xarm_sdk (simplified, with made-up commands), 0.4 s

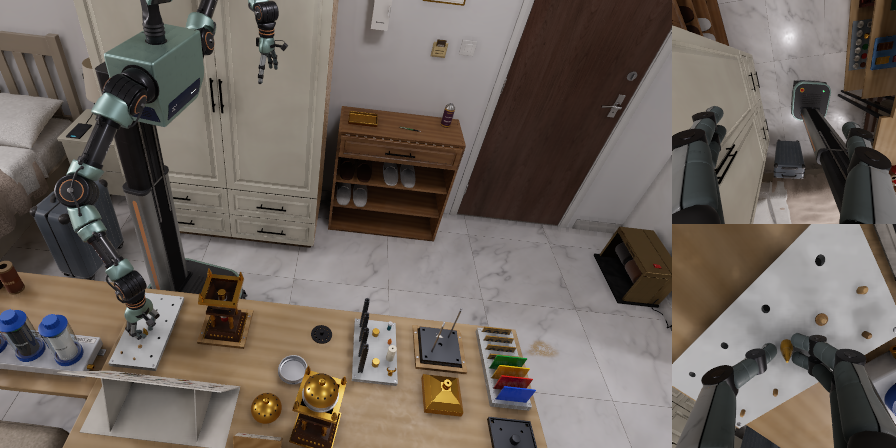R 220 -603 39, 0 0 -100, -45 -89 0, 15, tips 0 -17 146, 12 16 146, -12 16 147. L 314 326 581, 0 0 -100, 0 -100 0, 126, tips 0 75 145, 12 -74 147, -12 -74 147. Base. Camera 938 -1327 1377, -12 73 -67, 97 24 9
right.set_servo_cartesian([220.1, -603.1, 39.1, -179.9, -0.1, -26.8])
right.set_gripper_position(104)
right.move_thumb(0.0, -16.6, 145.7)
right.move_index(11.5, 15.8, 146.2)
right.move_middle(-11.5, 16.1, 146.6)
left.set_servo_cartesian([314.1, 325.6, 580.8, -179.9, 0.1, 0.0])
left.set_gripper_position(850)
left.move_thumb(0.0, 75.1, 145.4)
left.move_index(11.5, -74.1, 146.5)
left.move_middle(-11.5, -74.1, 146.5)
base.move(0.0, 0.0, 0.0)

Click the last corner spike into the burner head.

right.set_servo_cartesian([219.8, -603.3, 37.8, -180.0, -0.2, -26.8])
right.set_gripper_position(45)
right.move_thumb(0.0, -11.6, 145.7)
right.move_index(11.5, 11.8, 146.2)
right.move_middle(-11.5, 11.1, 146.6)
left.set_servo_cartesian([313.8, 325.5, 580.8, -180.0, 0.1, 0.0])
base.move(0.2, 0.0, 0.0)
